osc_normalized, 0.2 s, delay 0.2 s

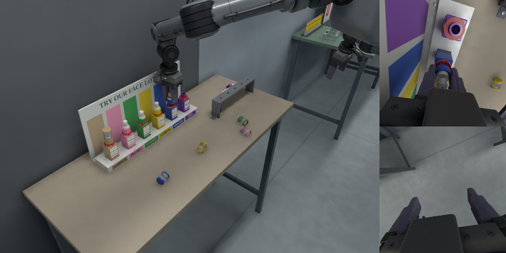R 300 -238 933, 19 -6 -98, 25 -96 11, 94. L 373 576 941, 0 -1 -100, -86 -51 0, 29. Base. Camera -647 919 1611, 73 -31 -60, -39 -92 0

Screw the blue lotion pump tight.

[0.000, 0.000, 0.000, 0.000, 0.000, 0.000, -1.00, 0.000, 0.000, 0.000, -0.008, 0.006, -0.313, 0.06, 0.000, 0.000, 0.000]
